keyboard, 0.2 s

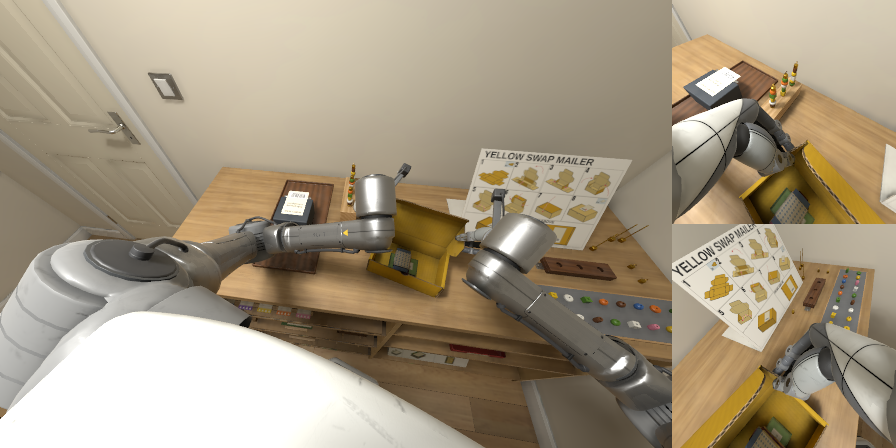R 340 492 333, -29 78 56, 94 33 3, 0, tips 17 39 135, 25 55 135, 6 56 135, -12 54 131. L 141 492 422, 61 78 15, 61 -34 -72, 0, tips 17 -40 134, 24 -56 135, 6 -57 135, -11 -54 130. Base. Head 26 52. Camera 667, 0 79 61, 100 0 0

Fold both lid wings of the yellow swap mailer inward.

R> a5 f2 s3 i3 e4 thumb -1 0 0 L> d1 f2 s5 i2 q4 l2 ring 1 -1 1
